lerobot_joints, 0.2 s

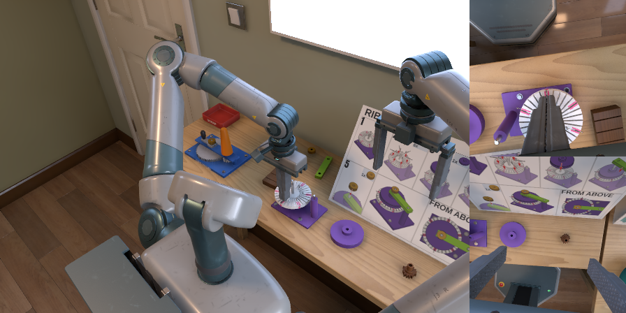R joints 134 26 -98 94 -50 99 -111, 509 -102 275, 0 0 -100, 0 -100 0, 128. L joints -40 140 55 132 -61 69 78, 426 199 73, 0 0 -100, -8 100 0, 0. Torso joints 476. Camera -167 -434 944, 44 64 -63, 76 -64 -11
{"right_j1.pos": 133.6, "right_j2.pos": 26.2, "right_j3.pos": -97.8, "right_j4.pos": 94.4, "right_j5.pos": -50.3, "right_j6.pos": 99.0, "right_j7.pos": -111.3, "right_grip.pos": 100, "left_j1.pos": -40.3, "left_j2.pos": 139.6, "left_j3.pos": 54.7, "left_j4.pos": 131.5, "left_j5.pos": -60.8, "left_j6.pos": 68.8, "left_j7.pos": 78.4, "left_grip.pos": 0, "t1.pos": 475.8}

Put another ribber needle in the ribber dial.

{"right_j1.pos": 133.6, "right_j2.pos": 26.2, "right_j3.pos": -97.8, "right_j4.pos": 94.4, "right_j5.pos": -50.3, "right_j6.pos": 99.0, "right_j7.pos": -111.3, "right_grip.pos": 100, "left_j1.pos": -40.5, "left_j2.pos": 139.6, "left_j3.pos": 54.6, "left_j4.pos": 131.5, "left_j5.pos": -61.0, "left_j6.pos": 68.7, "left_j7.pos": 78.4, "left_grip.pos": 0, "t1.pos": 475.8}
